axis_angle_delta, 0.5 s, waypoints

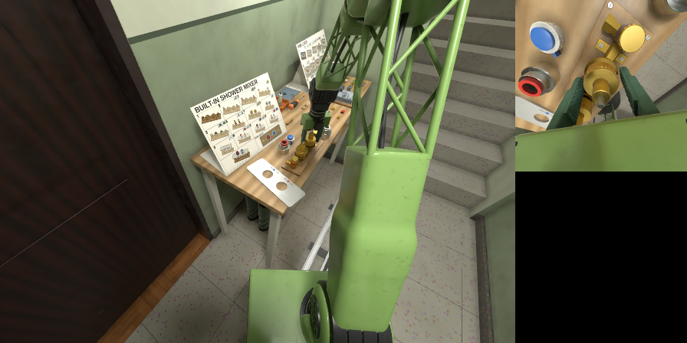R 720 -24 55, 0 0 -100, 22 -97 0, 60. Camera 18 197 641, 66 2 -75, 3 -100 0

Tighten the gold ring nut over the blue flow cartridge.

position: 0.0 0.0 0.0; rotation: 0.00 0.00 1.00 26.4; gripper: 5.8
